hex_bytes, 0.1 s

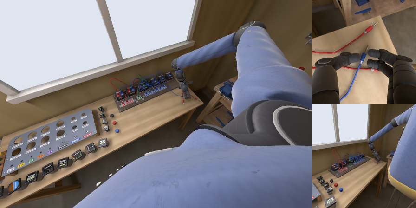R 317 835 641, 44 88 -17, -1 -18 -98, 16, tips 0 -20 158, 15 18 160, -15 19 160. Base. Head -24 57. Camera 870, 0 84 55, 100 0 0

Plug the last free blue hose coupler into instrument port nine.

8017FF80C7F88067F9E4B800800800800800800800800800800800800800800
